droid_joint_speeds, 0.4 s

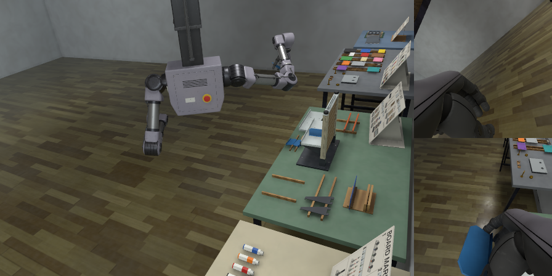R joints 37 62 95 69 -108 65, 488 -536 393, -3 58 -81, 62 -63 -47, 43, tips 14 9 124, 24 88 126, 5 45 63, -12 43 55, -28 40 50. L joints -32 9 132 0 -49 0, 351 306 85, 26 11 -96, -96 12 -24, 21, tips 15 -29 124, 22 -65 125, 5 -64 125, -11 -40 66, -27 -37 59. Torso joints 432. Base. Camera -1644 -82 1095, 87 3 -49, -2 -99 -10

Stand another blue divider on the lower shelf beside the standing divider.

[0.00, 0.00, 0.00, 0.00, 0.00, 0.00, 0.71, 0.000, 0.000, 0.000, 0.000, -0.002, 0.000, 0.000, 0.000, 0.000, 0.000, 0.000, 0.000, 0.000, 0.000, 0.000, 0.00, 0.00, 0.00, 0.00, 0.00, 0.00, 0.79, 0.000, 0.000, 0.000, 0.000, 0.000, 0.000, 0.000, 0.000, 0.000, 0.000, 0.000, 0.000, 0.000, 0.000, 0.000, 0.000, -0.027, -0.015, -0.190]
